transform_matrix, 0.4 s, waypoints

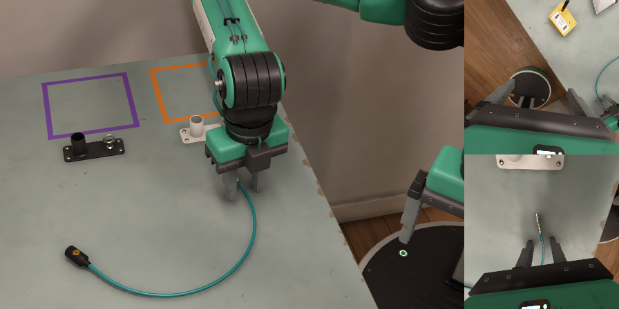R 381 -407 12, 0 0 -100, -83 55 0, 34. L 494 -83 199, 0 0 -100, 0 -100 0, 110. Camera 1044 -75 812, -63 -34 -70, -50 86 4
right matrix: -0.553 -0.833 0.000 0.381 -0.833 0.553 -0.001 -0.407 0.000 -0.001 -1.000 0.012; gripper: 0.034
left matrix: 1.000 -0.001 -0.002 0.494 -0.001 -1.000 0.002 -0.083 -0.002 -0.002 -1.000 0.199; gripper: 0.110

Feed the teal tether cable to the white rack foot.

right matrix: -0.541 -0.841 0.004 0.381 -0.841 0.541 -0.002 -0.407 -0.001 -0.004 -1.000 0.012; gripper: 0.000
left matrix: 1.000 -0.001 -0.002 0.494 -0.001 -1.000 0.002 -0.082 -0.002 -0.002 -1.000 0.199
